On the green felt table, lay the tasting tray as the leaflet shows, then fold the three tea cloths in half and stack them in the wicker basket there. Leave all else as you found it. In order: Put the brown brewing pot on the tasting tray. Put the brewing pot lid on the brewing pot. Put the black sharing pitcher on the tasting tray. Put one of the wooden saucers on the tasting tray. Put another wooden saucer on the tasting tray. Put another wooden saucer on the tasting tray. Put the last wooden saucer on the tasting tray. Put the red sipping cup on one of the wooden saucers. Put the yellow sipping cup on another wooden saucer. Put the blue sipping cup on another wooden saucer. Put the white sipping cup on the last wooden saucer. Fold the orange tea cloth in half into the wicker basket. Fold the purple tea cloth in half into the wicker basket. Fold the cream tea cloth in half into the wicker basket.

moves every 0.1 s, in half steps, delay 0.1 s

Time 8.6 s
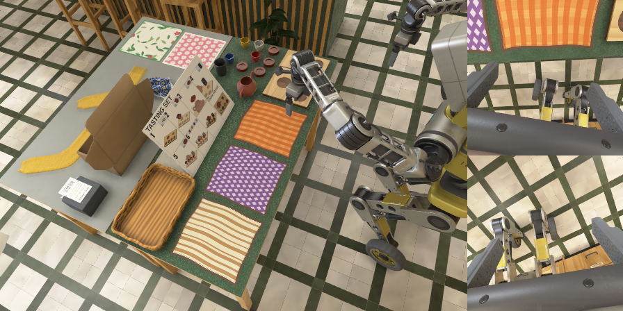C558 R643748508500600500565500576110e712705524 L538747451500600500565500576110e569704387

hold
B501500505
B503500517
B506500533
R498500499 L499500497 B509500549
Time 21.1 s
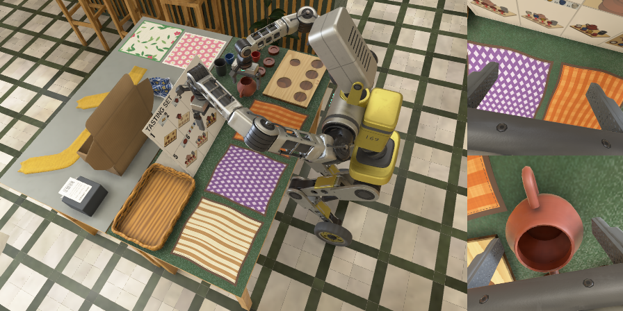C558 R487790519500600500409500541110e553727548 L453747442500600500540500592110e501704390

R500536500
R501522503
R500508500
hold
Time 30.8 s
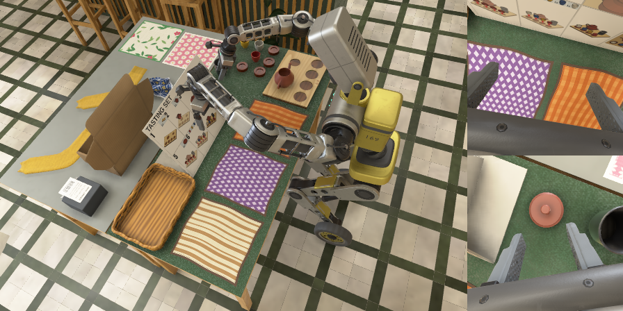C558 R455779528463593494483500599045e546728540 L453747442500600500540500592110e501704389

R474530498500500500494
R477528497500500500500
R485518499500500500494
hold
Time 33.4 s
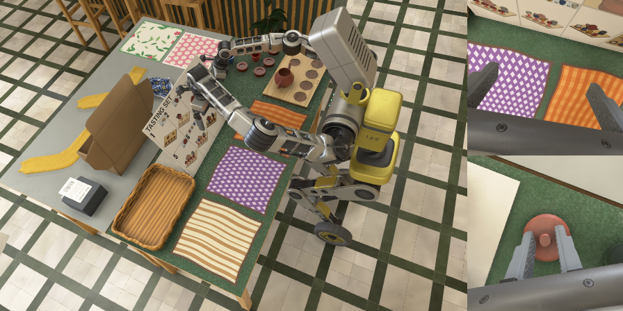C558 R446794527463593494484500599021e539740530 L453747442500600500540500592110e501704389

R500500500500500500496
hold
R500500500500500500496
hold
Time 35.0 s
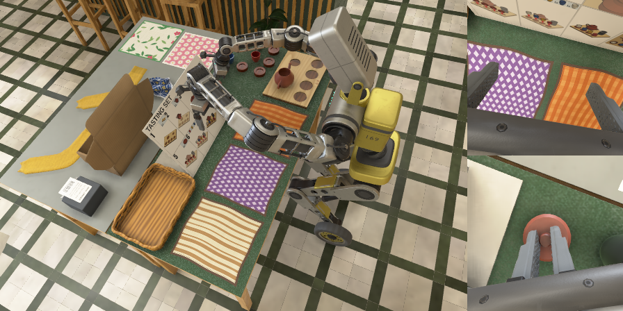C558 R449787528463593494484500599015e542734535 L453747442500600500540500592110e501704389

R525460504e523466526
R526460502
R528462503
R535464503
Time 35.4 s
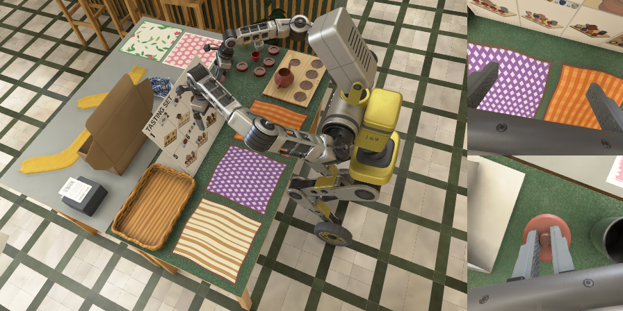C558 R455779529463593494484500599015e547727540 L453747442500600500540500592110e501704390

R546470502
R552470500
R554470501
R552472500
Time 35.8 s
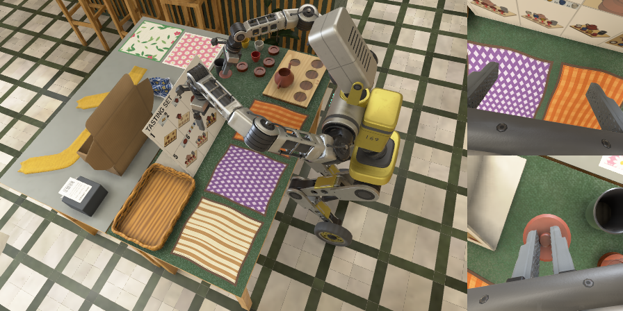C558 R465772529463593494484500599015e556721549 L453747442500600500540500592110e501704390

R554474501e544472528
R559482499e548474530
R567492497e553482532
R570500496e555490533
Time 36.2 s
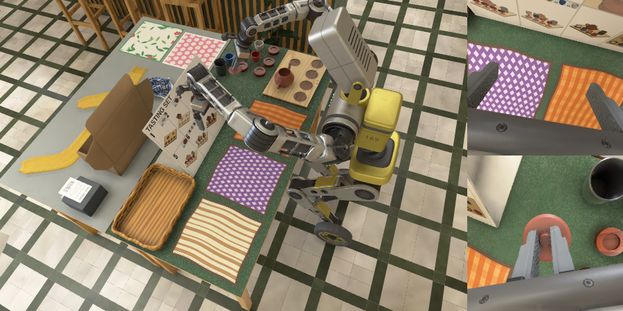C558 R480768529462592494484500599015e567716555 L453747442500600500540500592110e501704389

R572500497e556492532
R572498497e555496529
R570498496e555496524
R570500496e556498523
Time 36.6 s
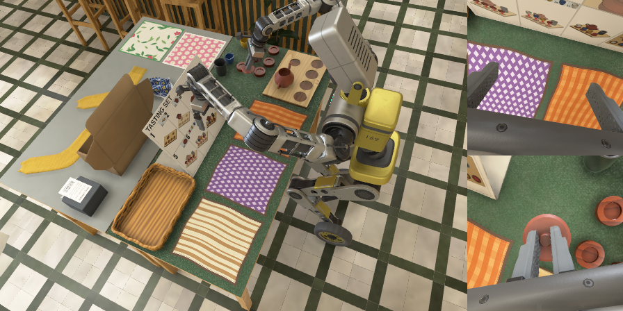C558 R493768528462592494484500599015e579715562 L453747442500600500540500592110e501704389

R572500497
R572500497
R570498496
R570498496
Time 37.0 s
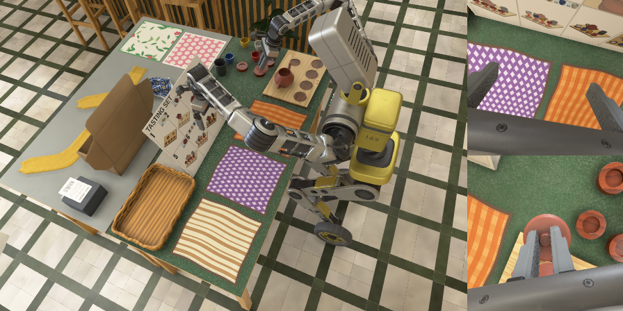C558 R508768527462592494484500599015e592717567 L453747442500600500540500592110e501704390

R570498496
R570500496e557512512
R567500497e554512508
R549504497
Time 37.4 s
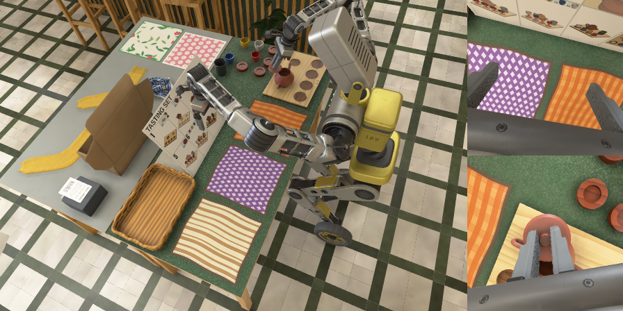C558 R525768526462592494484500599015e604720569 L453747442500600500540500592110e501704389

R528510499
R518514500
R516514499
R518512500
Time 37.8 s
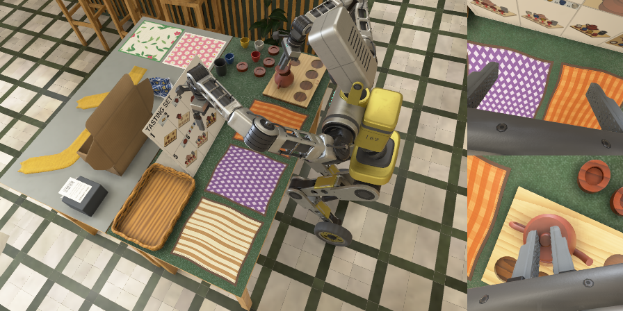C558 R528770526463593494484500599015e608723571 L453747442500600500540500592110e501704389

R515510501
R509506500
hold
R500500500
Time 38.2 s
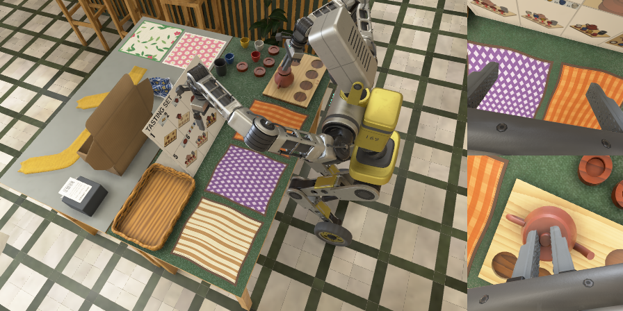C558 R531772526463593494484500599015e610724571 L453747442500600500540500592110e501704389

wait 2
R500504500
R500508500
R500512500
R500512500
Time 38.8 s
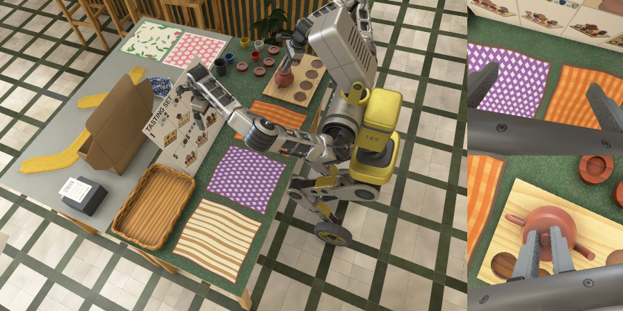C558 R530773526463593494484500599015e610725571 L453747442500600500540500592110e501704389

R500510500
R500508500
R500506500
hold
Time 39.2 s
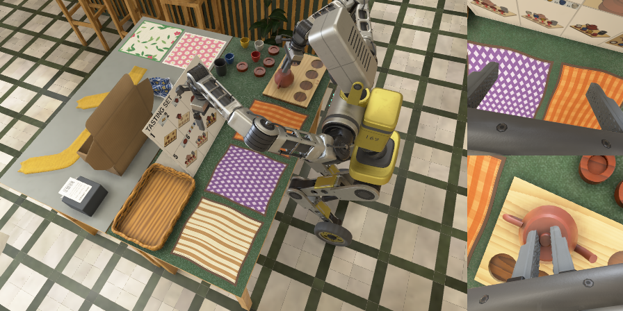C558 R530775526463593494484500599015e610725571 L453747442500600500540500592110e501704389

hold
R502504501500500500519
hold
hold
hold
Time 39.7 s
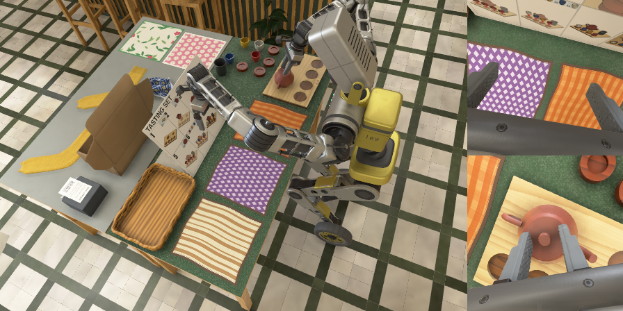C558 R531775526463593494484500599034e610726571 L453747442500600500540500592110e501704389

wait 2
R500474500
R496454500500500500506
R477462506
R456484515500500500505e471474491
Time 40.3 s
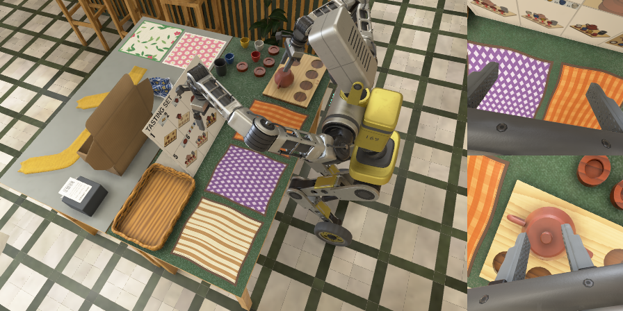C558 R529769527463593494484500599040e609723571 L453747442500600500540500592110e501704389

R444494520e463478492
R443494522500500500506
R437498526
R429504528502502501505
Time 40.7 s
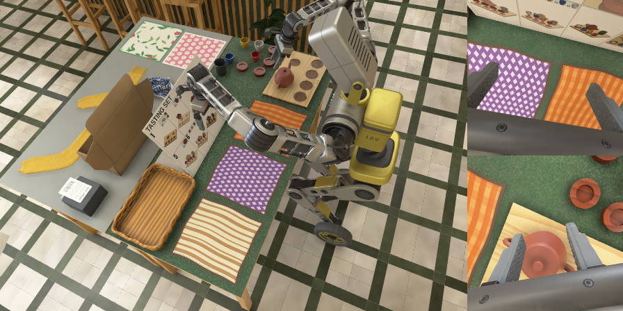C558 R516768532463593494484500599051e600720569 L453747442500600500540500592110e501704389

R423506530502504501500
R422506531500504500506e445488485
R424506532500504500500
R424506532502504501506
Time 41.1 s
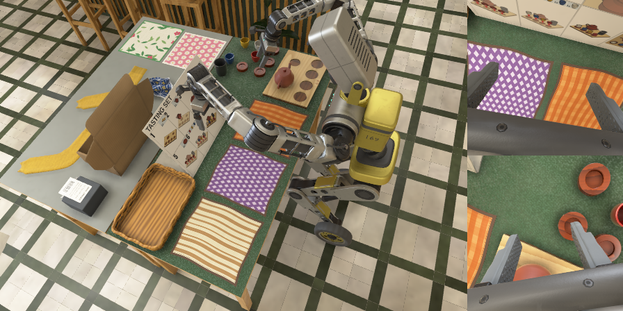C558 R498769539464593495487500599068e588718566 L453747442500600500540500592110e501704389

R422506531501504503500
R423506530499504502506
R425506531500504500500
R424504532502504501506e437506469
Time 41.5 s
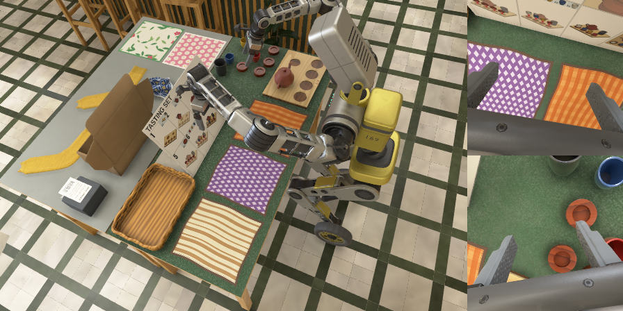C558 R482771546463593496490500599080e575720562 L453747442500600500540500592110e501704389

R422504531502504501500e435508464
R425506531500504500500e433516460
R439514522
R453524516
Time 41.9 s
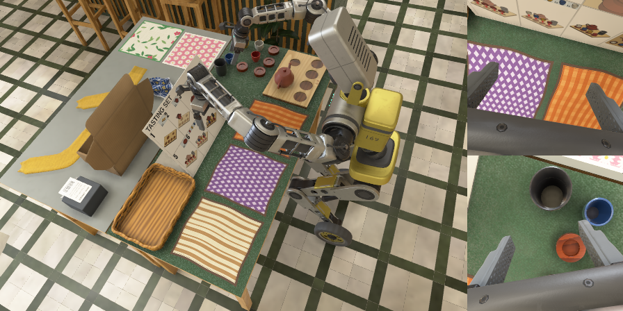C558 R468772551464593497492500600080e561723554 L453747442500600500540500592110e501704389

R461526513501502503500
R465524511
R477514506
R492506503
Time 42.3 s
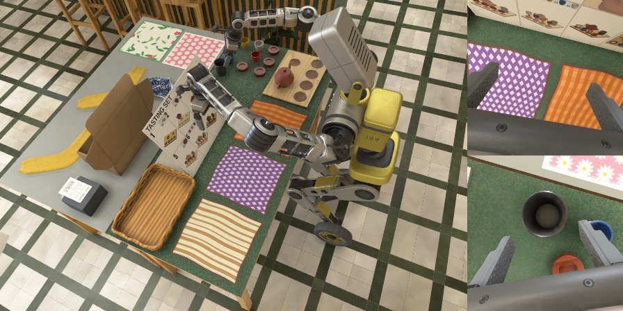C558 R461777553463593497492500600080e554728549 L453747442500600500540500592110e501704389

hold
hold
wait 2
R496512500
R493524501
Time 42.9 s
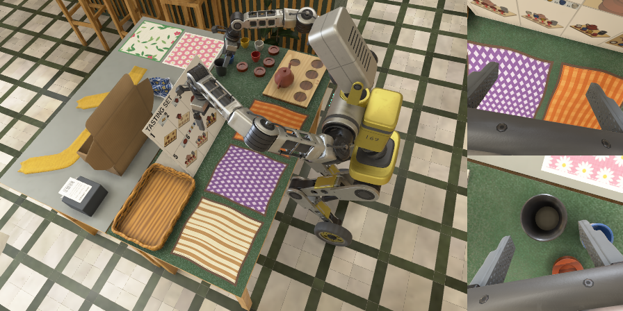C558 R461777553462593497492500600080e554728549 L453747442500600500540500592110e501704390

R491530500
R491528500
R490530497
R491530500
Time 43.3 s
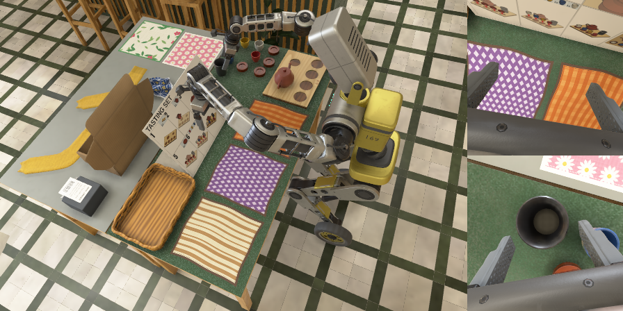C558 R459784553463593497492500600080e552732548 L453747442500600500540500592110e501704389

R491530500
R491528500
R491528500
R491526500
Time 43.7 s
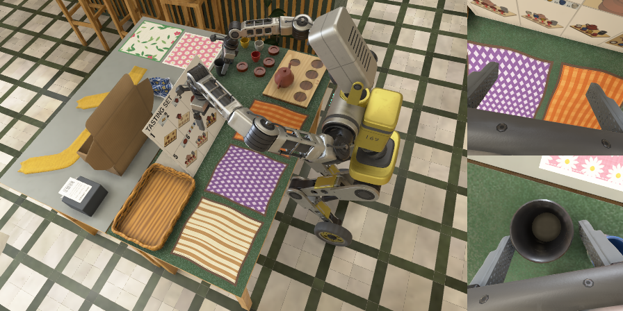C558 R457791553463593497492500600080e550736547 L453747442500600500540500592110e501704389

R496518500
hold
hold
hold
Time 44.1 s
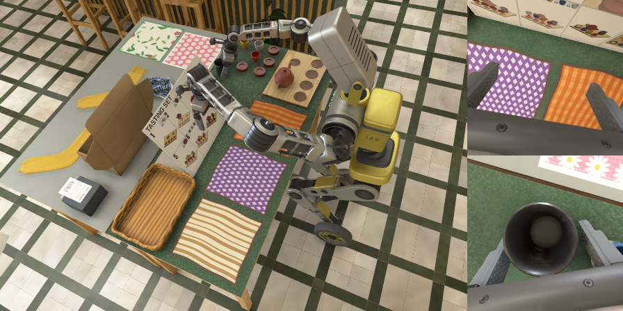C558 R457793553463593497492500600080e549737546 L453747442500600500540500592110e501704389

R500498500500498500496
hold
R500500500500500500496
hold
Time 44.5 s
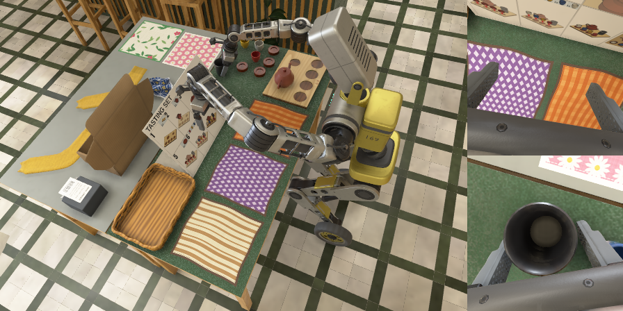C558 R457793553463593497492500600073e549737546 L453747442500600500540500592110e501704389

R500500500500500500496
hold
R500500500500500500496
hold
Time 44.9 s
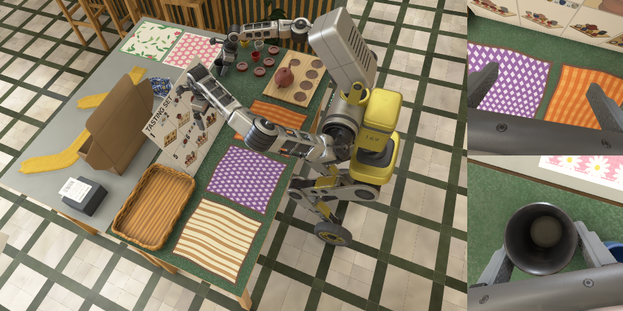C558 R457793553463593497492500600065e549737546 L453747442500600500540500592110e501704389

R500500500500500500496
hold
R500500500500500500496
hold
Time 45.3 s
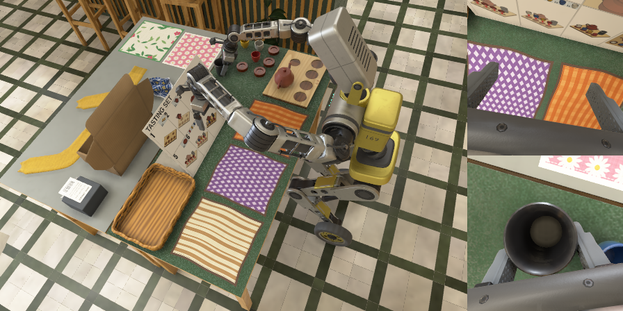C558 R457793553463593497492500600059e549737546 L453747442500600500540500592110e501704389

R500500500500500500496
hold
R500500500500500500496
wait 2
R500486500
R500470500e500480496
R505454498e506470501
R514448496e515468510
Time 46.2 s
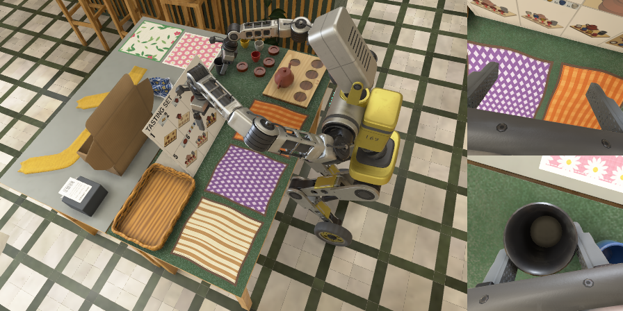C558 R457789553463593497492500600059e549734546 L453747442500600500540500592110e501704389

R518446496e520466513
R523450499
R543468504
R564488511
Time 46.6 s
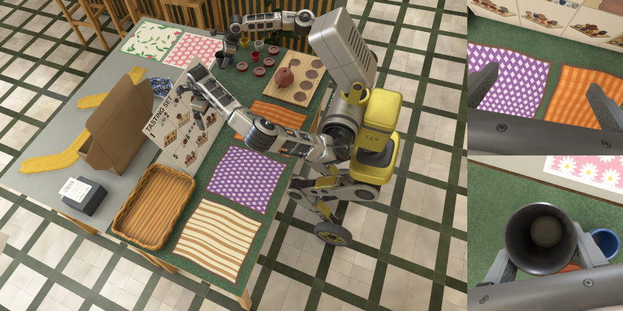C558 R461778552463593497492499600059e556727551 L453747442500600500540500592110e501704390

R577500516
R578500514
R578500514e575484542
R578500514
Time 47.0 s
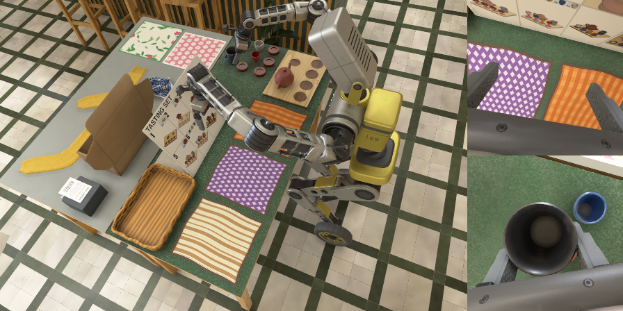C558 R479778556462593498492499600059e572724562 L453747442500600500540500592110e501704390

R578500514
R578500514
R577500516
R577500516
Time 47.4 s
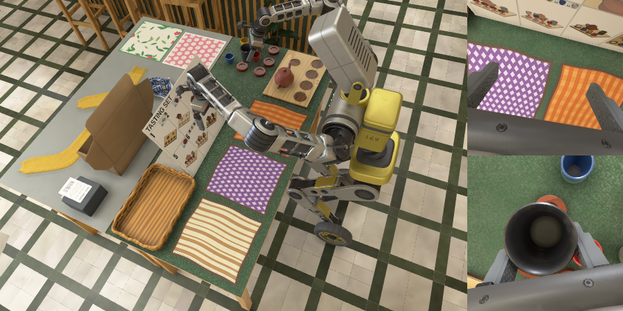C558 R494778558462593497492500600059e589725569 L453747442500600500540500592110e501704390

R577500516
R578500514
R578498514e579516510
R577498516
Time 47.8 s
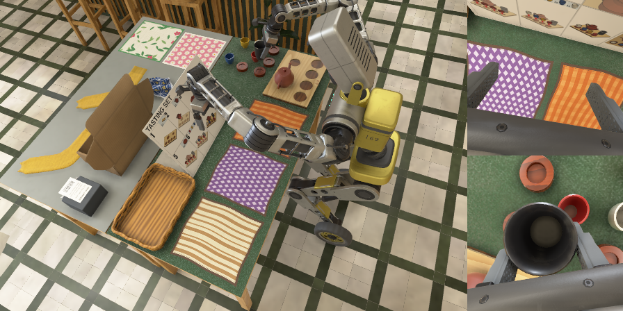C558 R511778562462593497492500600059e605729572 L453747442500600500540500592110e501704390

R576500515
R577502516
R577500516
R575500512
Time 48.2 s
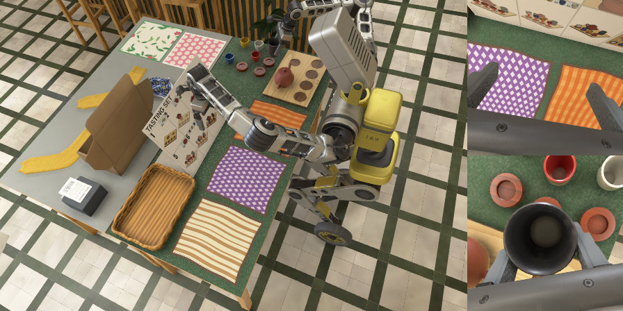C558 R527778565462593497492500600059e622737572 L453747442500600500540500592110e501704389

R559506499
R542510488
R534512482
R533514481
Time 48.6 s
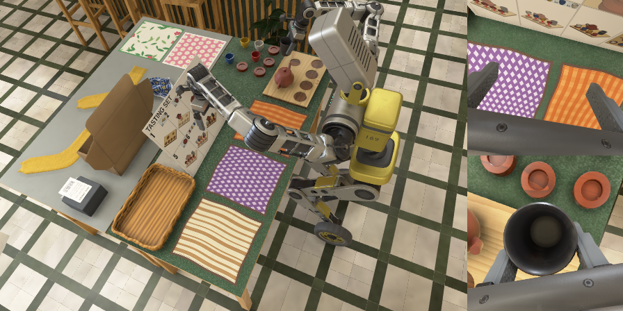C558 R539779564462593497492500600059e631744570 L453747442500600500540500592110e501704389

R533514481
R533514481
R524516485
R515520490
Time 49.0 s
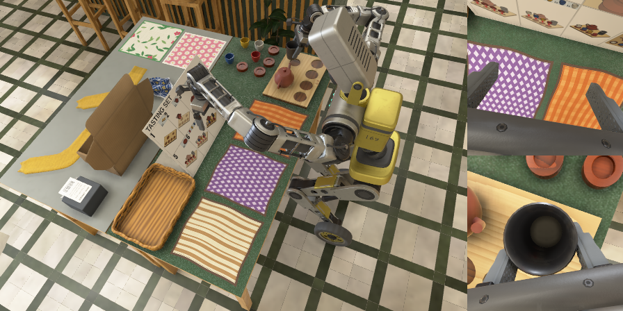C558 R546782560463593497492500600059e637749568 L453747442500600500540500592110e501704389

R511522492
R508520493
R505512496
hold
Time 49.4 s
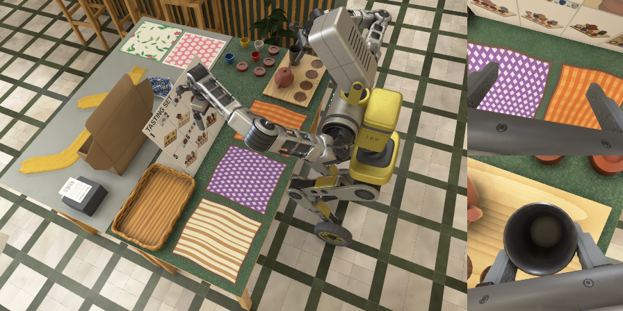C558 R548787559463593497492500600059e639751567 L453747442500600500540500592110e501704389

hold
R502502501
R502506501
R502508501
R502506501
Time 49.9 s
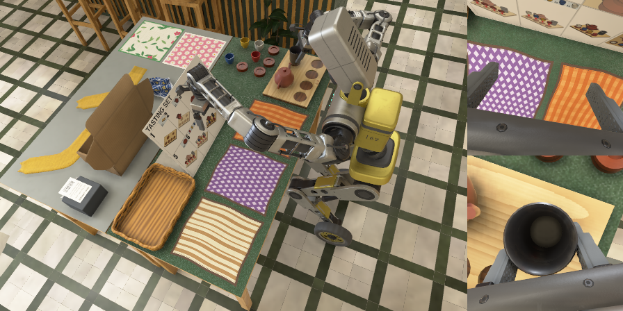C558 R548788559463593497492500600059e640751566 L453747442500600500540500592110e501704389

hold
hold
hold
R502504501
R502508501
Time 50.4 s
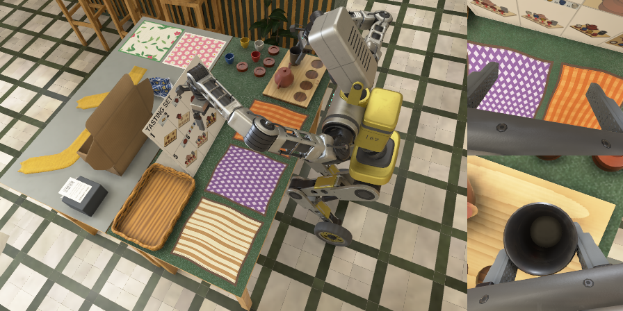C558 R549788559463593497492500600059e640751566 L453747442500600500540500592110e501704389

R500510500
R500508500
hold
hold
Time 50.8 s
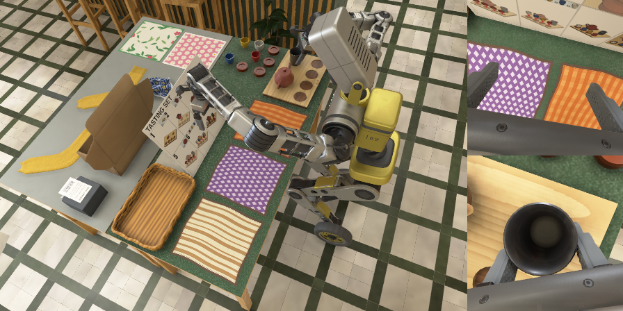C558 R549790559463593497492500600059e640752566 L453747442500600500540500592110e501704389

R501502498500500500521
hold
R500502500
hold
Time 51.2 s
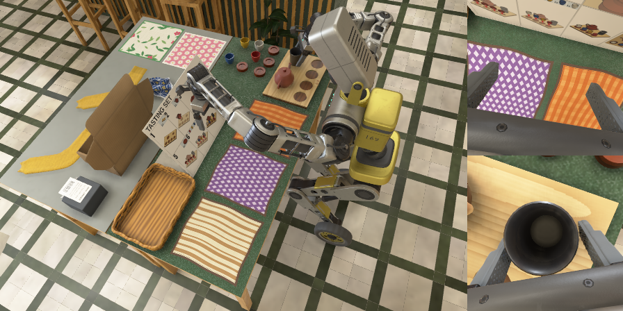C558 R549791559463593497492500600080e641752566 L453747442500600500540500592110e501704389

hold
hold
R500488500
R500468500
R500452500
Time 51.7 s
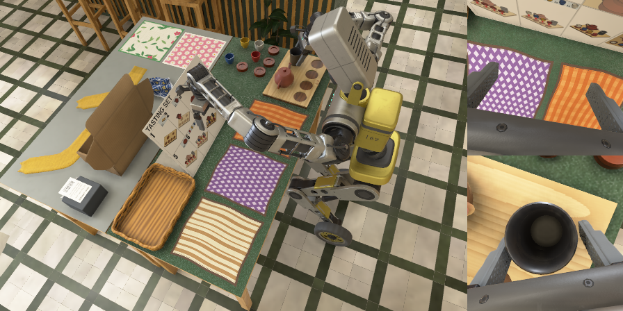C558 R549788559462593497492500600080e640751566 L453747442500600500540500592110e501704389

R500448500
R500450500
R500450500
R500460500
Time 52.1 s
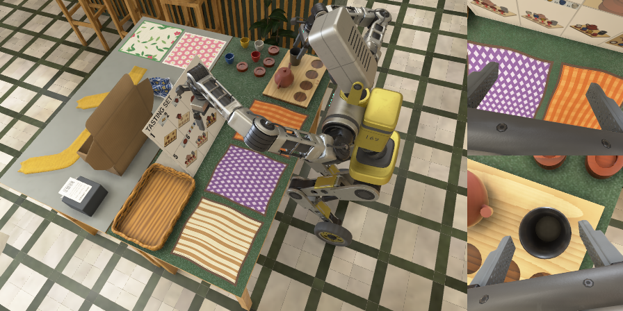C558 R549775559462593497492500600080e638749567 L453747442500600500540500592110e501704389

R500480500
hold
hold
R482498518501496494500
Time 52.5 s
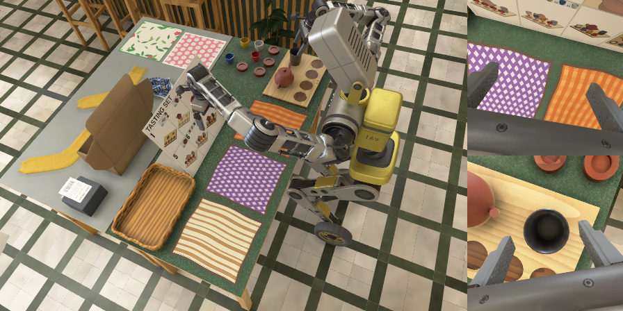C558 R549774559462593497492500600080e637748568 L453747442500600500540500592110e501704389

R463492537502492488497
R454490544502492483500
R454490544502492483500e436444514
R454490544501490485500e436444509
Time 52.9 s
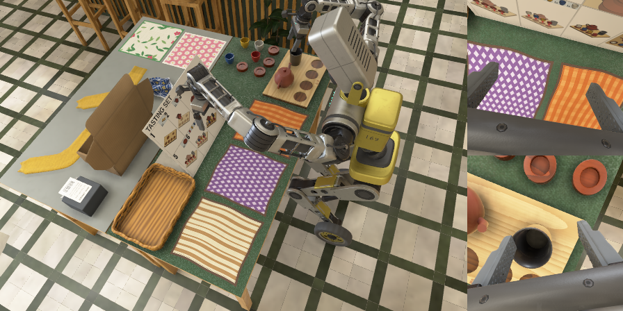C558 R540772567473596496486500599077e625738572 L453747442500600500540500592110e501704389

R456490545503490486500e436450505
R463508537504492484500
R467524532505492482496
R470532532505490482500
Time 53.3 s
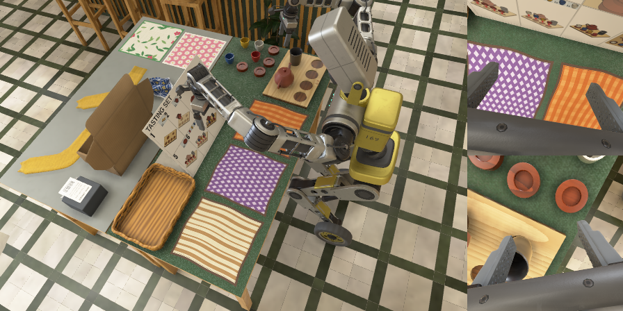C558 R531774577487599497478501598073e611729572 L453747442500600500540500592110e501704389

R473532531507490483500
R473532531507492483500
R473532529505492482500
R477532522
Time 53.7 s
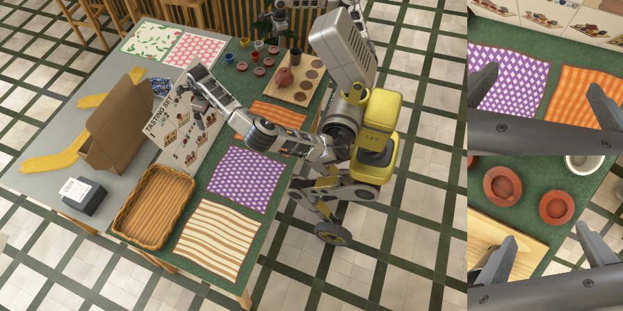C558 R525781583500600499472501596073e598727571 L453747442500600500540500592110e501704389

R484534514
R490534511502500501500
R489532508
R493520505
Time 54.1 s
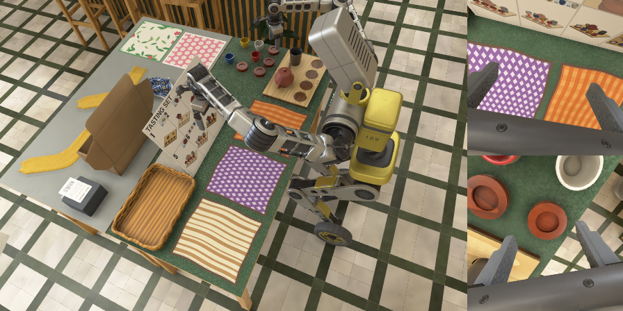C558 R523787585501600500472500596073e594729571 L453747442500600500540500592110e501704389

hold
hold
hold
R500510500e498496499
R501522498
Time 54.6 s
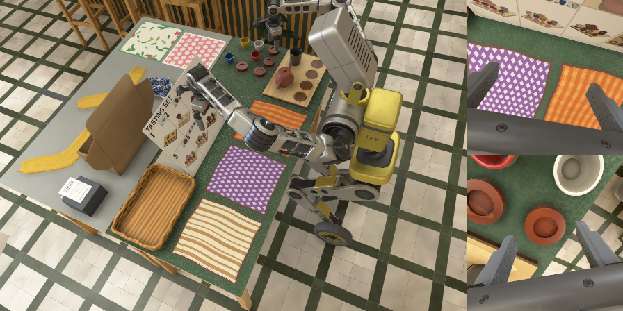C558 R523788585500600500472500596073e594729571 L453747442500600500540500592110e501704389

R501528498
R502528501
R502526501
R502524501499500502500
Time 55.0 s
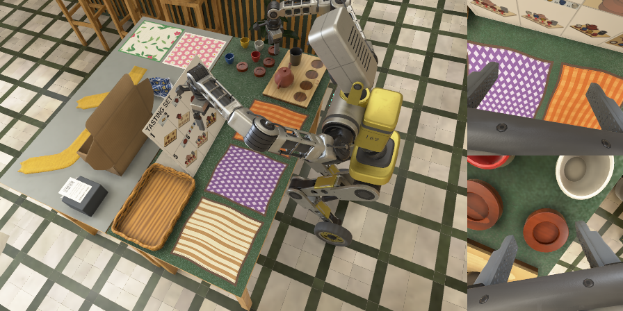C558 R523794585500600500472500596073e593731572 L453747442500600500540500592110e501704389

R502516501
hold
hold
R500500500500500500496
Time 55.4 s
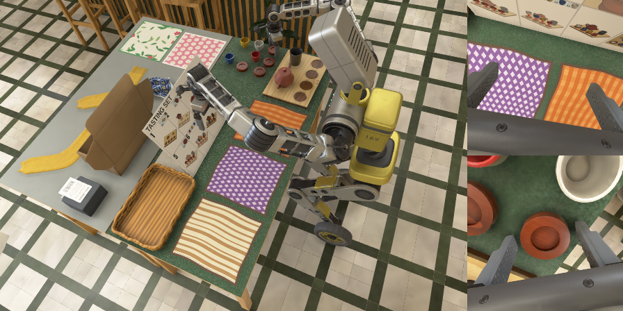C558 R523797585500600500472500596073e594732572 L453747442500600500540500592110e501704389

hold
R500500500500500500496
hold
R500500500500500500496
